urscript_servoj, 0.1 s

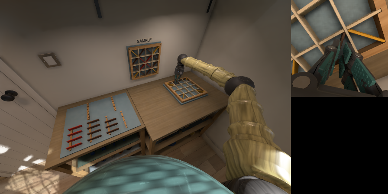R joints 87 42 88 60 91 85 -133, 945 -428 867, 0 0 -100, 47 88 0, 10. Torso joints 613. Base. Camera 132 -10 1465, 71 -8 -70, -11 -99 0
servoj([1.5218, 0.7346, 1.5281, 1.0533, 1.5799, 1.4898, -2.3293])
rq_move(232)
set_torso([0.613])
set_base([0.000, 0.000, 0.0000])

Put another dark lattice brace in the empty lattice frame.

servoj([1.5467, 0.7531, 1.5261, 1.1334, 1.5854, 1.5101, -2.2411])
set_base([0.000, 0.000, -0.0002])
